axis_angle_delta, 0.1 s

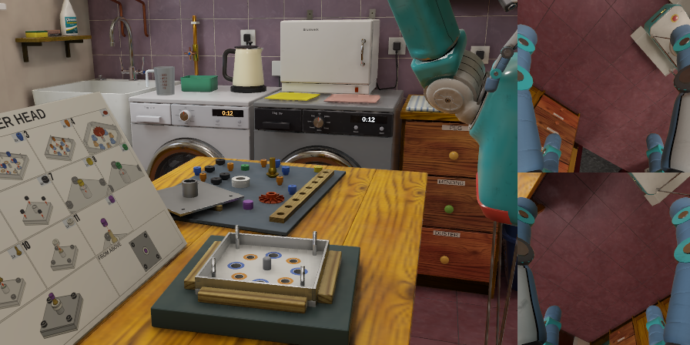R 386 -151 297, 0 0 -100, 0 100 0, 126, tips 0 -73 123, 72 0 123, 0 72 123, -72 0 123. L 516 234 324, 0 0 -100, 0 -100 0, 126, tips 0 73 123, 73 0 123, 0 -73 123, -73 0 123. Base. Camera 1166 -263 383, -90 -33 -27, -34 94 -1

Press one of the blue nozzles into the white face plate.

right position: 0.5 0.2 -0.2; rotation: -0.53 0.85 -0.03 0.3
left position: 0.5 0.1 -0.3; rotation: -0.22 0.96 0.17 0.4
base: 1.3 0.1 -1.6
